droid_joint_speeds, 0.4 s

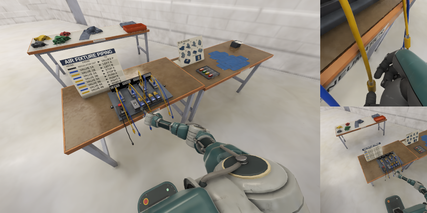R joints 33 22 -58 63 3 -71 121, 593 -182 773, 21 15 -97, 36 -93 -6, 14, tips 17 26 107, 17 67 108, 6 43 74, -10 40 66, -21 39 60. Torso joints 846. Base. Head -23 50. Camera 124 -33 1562, 59 -25 -77, -39 -92 0

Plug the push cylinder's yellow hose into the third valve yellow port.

[0.01, -0.03, 0.00, -0.06, 0.00, 0.03, -0.01, 0.94, 0.000, 0.000, 0.000, -0.001, -0.012, 0.000, 0.000, 0.000, 0.000, 0.000, 0.000, 0.000, 0.000, 0.000, 0.000, 0.000, 0.000, 0.000, 0.000, 0.00, 0.00]
